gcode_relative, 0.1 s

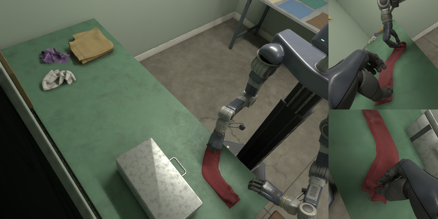R 368 -91 842, -11 -8 -99, 77 62 -14, 0, tips 16 39 125, 22 53 126, 3 54 126, -13 48 122, -28 49 109. L 375 202 912, 8 -43 -90, -17 88 -44, 45, tips 15 -17 124, 21 -77 125, 4 -77 125, -13 -77 121, -28 -79 109. Base. Camera 1059 201 2041, -39 -45 -80, -83 55 10

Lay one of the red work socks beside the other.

T1 G91 G1 X2.6 Y2.1 Z4.8 A-1.9 B2.5 C0.0 S0.0
T1 M100 (index) -0.1 -1.1 -0.7
T2 G91 G1 X0.0 Y0.0 Z0.0 A0.0 B0.0 C0.0 S45.2
